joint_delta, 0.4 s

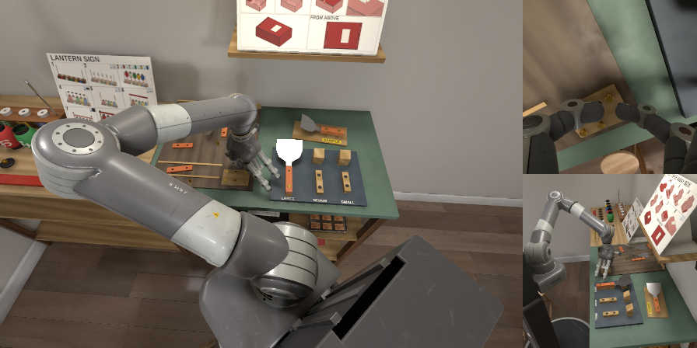R joints -39 62 -80 128 49 78 59, 431 -170 48, -1 0 -100, -96 -28 1, 13, tips 0 -19 157, 30 125 157, 0 17 160, -30 124 158. Torso joints 732. Base. Head -40 56. Camera -5 111 770, 43 -36 -83, -64 -77 0

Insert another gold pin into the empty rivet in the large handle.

R506508513502518492494501t500500500i500500500m500500500r500500500 B500500500
